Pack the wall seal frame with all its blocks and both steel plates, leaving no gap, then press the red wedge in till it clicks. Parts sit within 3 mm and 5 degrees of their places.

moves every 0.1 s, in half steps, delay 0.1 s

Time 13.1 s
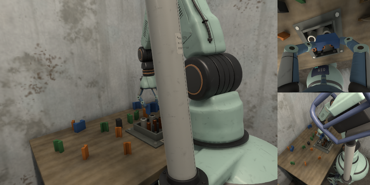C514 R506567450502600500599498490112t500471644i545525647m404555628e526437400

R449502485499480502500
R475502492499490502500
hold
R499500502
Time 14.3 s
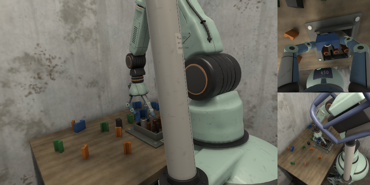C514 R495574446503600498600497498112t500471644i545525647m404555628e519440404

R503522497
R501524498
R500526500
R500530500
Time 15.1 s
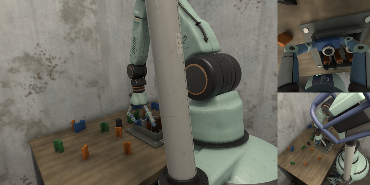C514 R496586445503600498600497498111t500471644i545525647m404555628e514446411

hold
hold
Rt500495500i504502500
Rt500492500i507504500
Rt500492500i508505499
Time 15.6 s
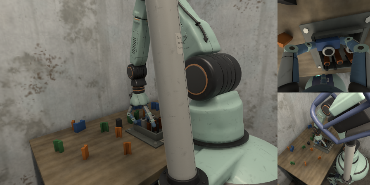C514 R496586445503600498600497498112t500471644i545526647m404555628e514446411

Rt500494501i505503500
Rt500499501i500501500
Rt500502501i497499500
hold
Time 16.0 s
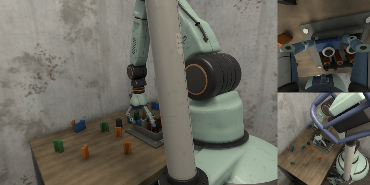C514 R496586445503600498600497498122t500463645i551529647m404555628e514447412

Rt500503500
Ri499499500
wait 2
R500486500t500497502
R500470503500498500500
R505454512500492500500
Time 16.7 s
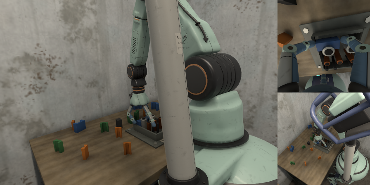C514 R496585445503600498600497498119t500465645i549528646m404555628e514446411

R512446529500480500500
R522458557499462502500
R531478583497446503500
R539492601499434502500
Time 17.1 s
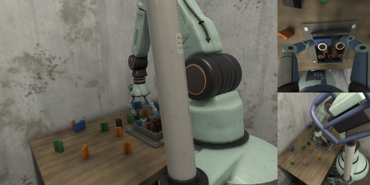C514 R498575452503600498599498515120t500463647i549528646m404555628e519442407

R542500606500428503500
R544502608500426503500
R544500608500426503500
R542500606500428503500
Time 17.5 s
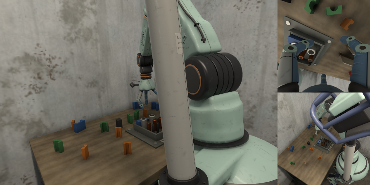C514 R507574475502600498578500562120t500463647i549528646m404555628e523448419

R542500606503428503500
R544502608503426503500
R544502608502426501500
R542504604502432501500
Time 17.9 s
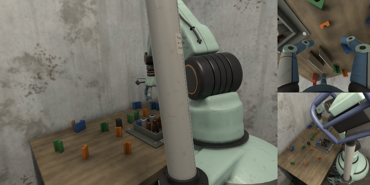C514 R516574499500600499534501594120t500463647i549528646m404555628e527459431

R539506601503438503500
R534516588504456501500
R527524572503474500500
R519522551
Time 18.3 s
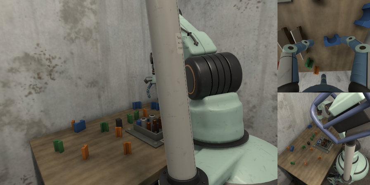C514 R525576520500600499490501600120t500463647i549528646m404555628e532474443

R510516530502496501500
R505508512
R502502504501500498500
R500500500
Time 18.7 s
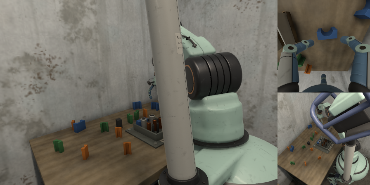C514 R528580528499600500484500599120t500463647i549528646m404555628e534484448

hold
R500502500t500502498
R499508502
R497516503t500502498
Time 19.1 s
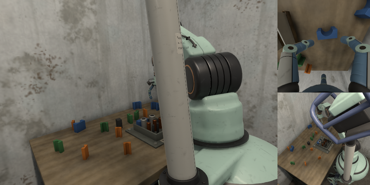C514 R528580528500600500484500599120t500463647i549528646m404555628e534484448

R496526502t500502499
R496534502500498500500
R499530502
R500522500
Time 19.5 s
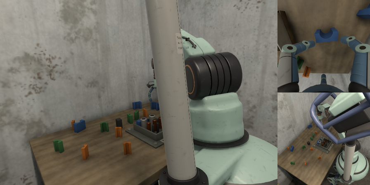C514 R527584528500600500484500599118t500466645i549528646m404555628e534487450

R500512500
hold
hold
Rt500503500i492495500
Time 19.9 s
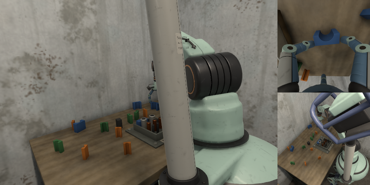C514 R527588529500600500484500599118t500466644i549528646m404555628e534489450

hold
Ri492495500
Rt500503500i492496500
Rt500506499i492495499
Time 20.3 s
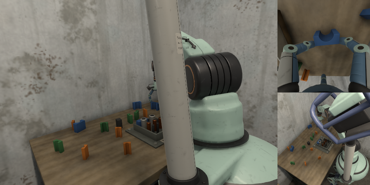C514 R527588529500600500484500599113t500468645i543525647m404555628e534489450

Rt500509498i492494499
Rt500510497i493493499
Rt500510497i494491499
Ri495489499
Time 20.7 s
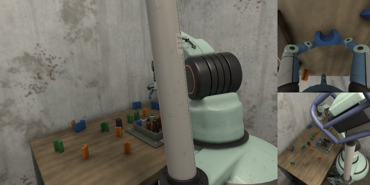C514 R527588529500600500484500599111t500470645i542527647m404555628e534489450

hold
hold
R500484500
R500462500
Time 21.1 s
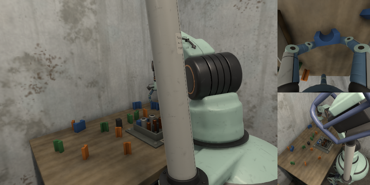C514 R527588529500600500484500599112t500471645i545525647m404555628e534489450

R498434499
R498418493500496500500
R493422475500484500500
R484438451499468502500
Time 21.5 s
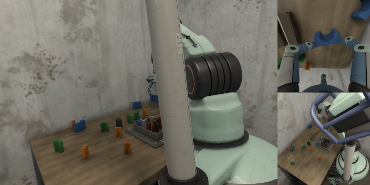C514 R527573527500600501481499598112t500472645i546525647m404555628e534481447

R471464421499448502500
R461488396500430500500
R458498384498422499500
R458502381497422500500
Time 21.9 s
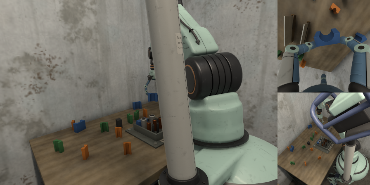C514 R520567509500600501441499581112t500472645i546525647m404555628e530463435

R460504379497420500500
R460504379497420500500
R458502384497422500500
R462502392497428500500
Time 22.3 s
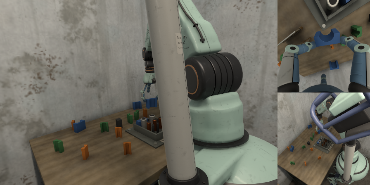C514 R511568482500600500405500533112t500472645i546525647m404555628e526449420

R472502420497446500500
R482502447497466500500
R491500476499484502500
hold
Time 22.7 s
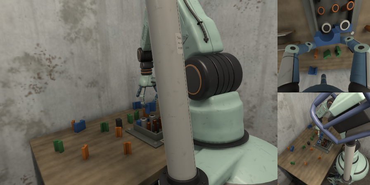C514 R506568467500600500400500497112t500472645i546525647m404555628e524442410

hold
hold
R502514504498508499500
R503528508497514497500
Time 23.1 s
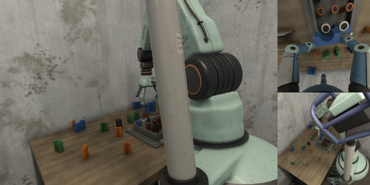C514 R506568467500600500400500497112t500472645i546525647m404555628e524442410

R502532507497510500500
R500528503500504500500
R500526497
R501524496
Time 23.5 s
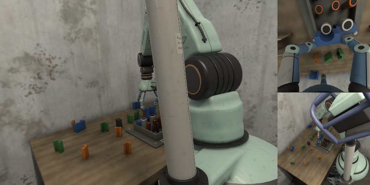C514 R506575467501600498400501504112t500472645i546526647m404555628e523445415

R501522498
R501522498
R500524500
R500522500
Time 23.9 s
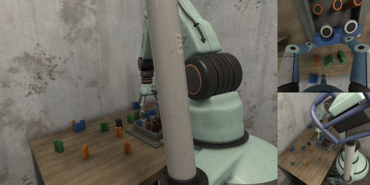C514 R506579467501600499400501504112t500472645i546525647m404555628e522448417

R500514500
hold
Rt500495501
Rt500493501
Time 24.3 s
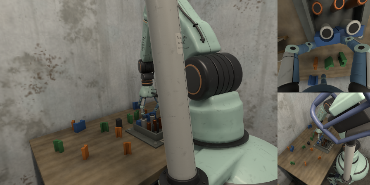C514 R506582467501600498400501504112t500472645i546525647m404555628e521449419

Rt500492501i504502500
Rt500494500i507505500
Rt500500499i508506499
Rt500503499i508506499
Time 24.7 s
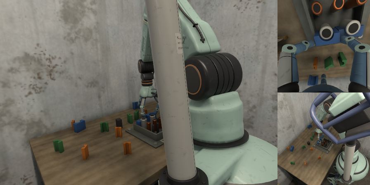C514 R506582467501600498400501504120t500463645i549527647m404555628e521449419

Rt500505500i504503500
Rt500502500i499500500
Ri497498501
Rt500499500i496498501
hold
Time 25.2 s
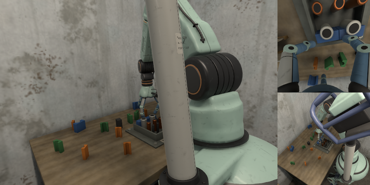C514 R506582467501600499400501504120t500467645i552530646m404555628e521449419

Ri495498501
Ri494497500
Ri494497500
Ri495497500
Ri498499500
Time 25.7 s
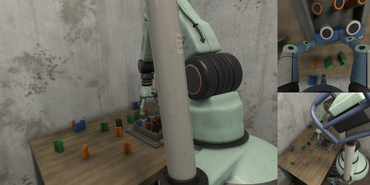C514 R506582467501600498400501504116t500466645i547527647m404555628e521449419

R500500500t500497501i501500500
R500488500500502500500i505502499
R499472504502508501500t500497501i508504499
R495462514504526501500i504502500
R493464526504546501500i501501500
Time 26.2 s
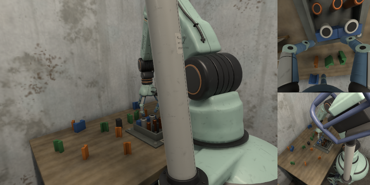C514 R506580467500600498400500505119t500464646i549528646m404555628e522448417

R490476542506572502500
R486490552507594504500i498499500
R484500558508602507500
R484500558508602509500
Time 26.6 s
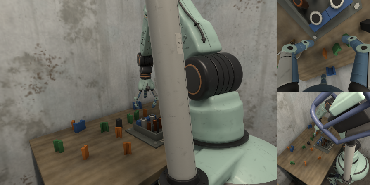C514 R504574476499600504417497555122t500463646i551529646m404555628e522448417

R485500559509604511500
R484500558508604512500
R485502556507602514500
R485500556507602517500
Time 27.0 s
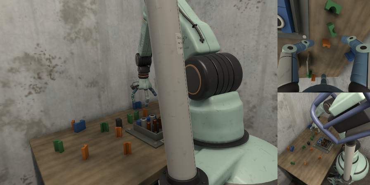C514 R500574487497599510471489595121t500463646i550529646m404555628e521452422

R484500558507604519500
R484500558506602521500
R484500558504602522500
R484500558504602525500
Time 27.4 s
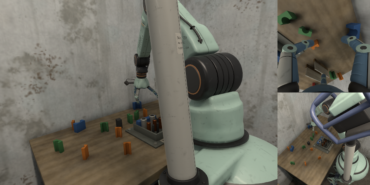C514 R496574502494598519556488582121t500463646i550529646m404555628e520456427

R484500558503602527500
R485502556502600528500
R485506559502596528500
R485510559503584527500
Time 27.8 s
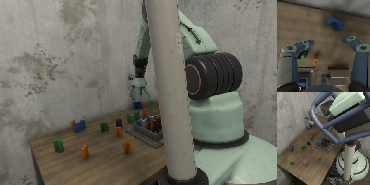C514 R493574514492596526598504519121t500463646i550529646m404555628e519462432

R484520558503560521500
R484530555502534513500
R489530543500516506500
R492522527
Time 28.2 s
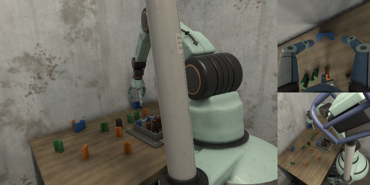C514 R489577526490595530595518475121t500463646i550529646m404555628e517472438

R497510513
hold
R500500500
hold
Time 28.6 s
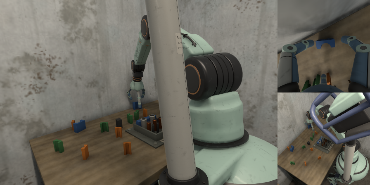C514 R488581531490595531594519471121t500463646i550529646m404555628e517477441

R500502500t500503498
R497508497
R495516496
R495526496t500501499
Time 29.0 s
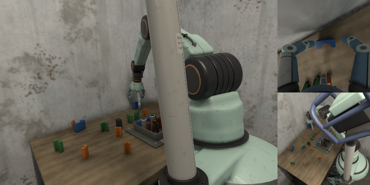C514 R488582531490595531594520471119t500466645i550529646m404555628e517477441

R497532495t500501500
R498530496
R500520500
R500512500t500499500
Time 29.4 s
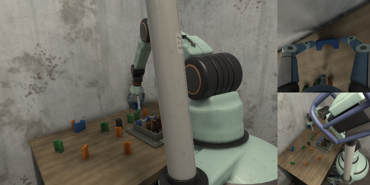C514 R487589530490595531594520471119t500467644i550529646m404555628e516480442

hold
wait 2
Rt500504500i492496500
Ri491495500
hold
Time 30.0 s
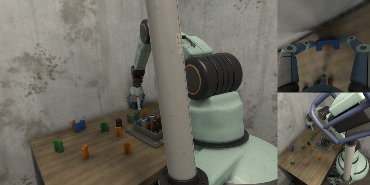C514 R487590530490595531594520471118t500466644i549528646m404555628e516481443

Rt500502500i493496500
Rt500504499i493495500
Rt500507498
Rt500509498i493493499
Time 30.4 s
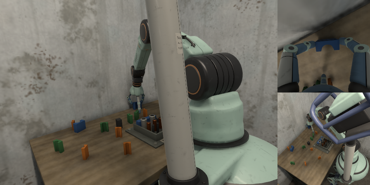C514 R487589530490595531594520471112t500468645i543526646m404555628e516481443

Rt500510497i493492499
Rt500509498i494491499
Rt500507498i495490499
hold
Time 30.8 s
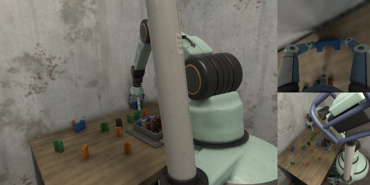C514 R487589530490595531594520471111t500471644i544527646m404555628e516481442

hold
R500484500
R500464500
R500434500
